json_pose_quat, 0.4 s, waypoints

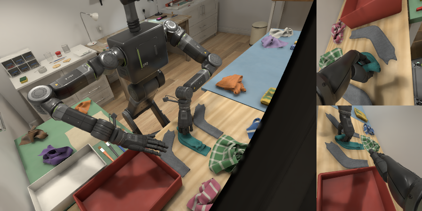R 370 -360 958, 4 4 -100, 64 77 5, 28, tips 56 104 74, 26 141 100, 4 153 102, -17 145 97, -40 123 85. L 336 -70 825, -12 15 -98, -58 79 19, 7, tips 15 -38 122, 21 -60 124, 4 -60 124, -13 -57 122, -28 -59 109. Base. Camera 843 -561 1619, -63 44 -64, 68 72 -17
{"right": {"position": [0.370, -0.360, 0.958], "rotation": [0.013, 0.340, 0.940, 0.024], "gripper": 0.028, "thumb": [0.056, 0.104, 0.074], "index": [0.026, 0.141, 0.100], "middle": [0.004, 0.153, 0.102], "ring": [-0.017, 0.145, 0.097], "little": [-0.040, 0.123, 0.085]}, "left": {"position": [0.336, -0.070, 0.825], "rotation": [0.033, 0.309, -0.946, -0.092], "gripper": 0.007, "thumb": [0.015, -0.038, 0.122], "index": [0.021, -0.060, 0.124], "middle": [0.004, -0.060, 0.124], "ring": [-0.013, -0.057, 0.122], "little": [-0.028, -0.059, 0.109]}, "base": [0.000, 0.000, 0.000]}

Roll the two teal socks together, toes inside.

{"right": {"thumb": [0.057, 0.104, 0.074], "index": [0.026, 0.144, 0.096]}, "left": {"position": [0.340, -0.076, 0.828], "rotation": [0.083, 0.315, -0.918, -0.225], "gripper": 0.000, "thumb": [0.016, -0.046, 0.119], "index": [0.020, -0.055, 0.123], "middle": [0.004, -0.058, 0.123]}}
